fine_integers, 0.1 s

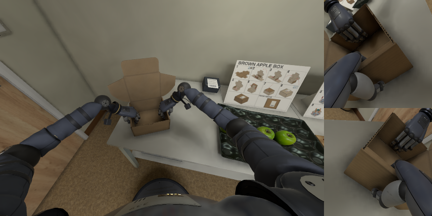R 535 -82 29, 1 -1 -100, -16 99 -1, 3, tips 16 40 121, 21 58 124, 5 58 124, -12 58 121, -27 60 109. L 508 129 30, 0 1 -100, -12 99 1, 5, tips 15 -39 122, 21 -58 124, 4 -60 124, -12 -64 121, -27 -60 109. Camera 123 -9 608, 64 -7 -76, -12 -99 0
53453,-8208,2937,-2454,31206,-180,322,1603,4024,12141,2129,5842,12393,487,5850,12375,-1216,5776,12065,-2731,5982,10906,50822,12921,3034,-1921,31317,128,523,1537,-3876,12163,2098,-5845,12375,442,-5953,12360,-1180,-6355,12068,-2743,-5980,10921

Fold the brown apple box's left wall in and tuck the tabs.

53425,-8283,1329,-2400,31338,-26,43,1703,5624,11541,2029,4842,12093,487,5450,12175,-1210,5481,11973,-2722,6041,10906,50904,12804,1625,-1955,31380,-19,49,1637,-5576,11563,1998,-4645,11975,441,-5553,12260,-1180,-6255,12083,-2734,-5921,10918
